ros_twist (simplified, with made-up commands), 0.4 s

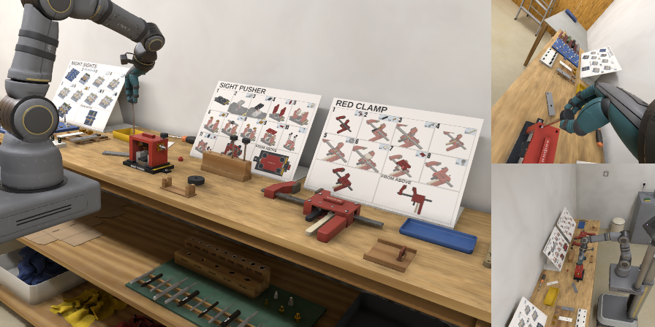R 448 100 218, -1 0 -100, 34 94 -1, 17, tips 12 22 105, 20 51 106, 6 53 105. Base. Camera -444 -924 422, 80 53 -28, 57 -82 7

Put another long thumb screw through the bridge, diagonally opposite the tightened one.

twist: {linear: {x: 0.000, y: 0.002, z: -0.010}, angular: {x: 0.03, y: 0.02, z: 0.00}}
gripper: {position: 0.002}
thumb: {thumb_x: 0.000, thumb_y: 0.000, thumb_z: 0.000}
index: {index_x: 0.000, index_y: 0.000, index_z: 0.000}
middle: {middle_x: 0.000, middle_y: 0.000, middle_z: 0.000}
cmd_vel: {linear: {x: 0.000, y: 0.000}, angular: {z: 0.000}}
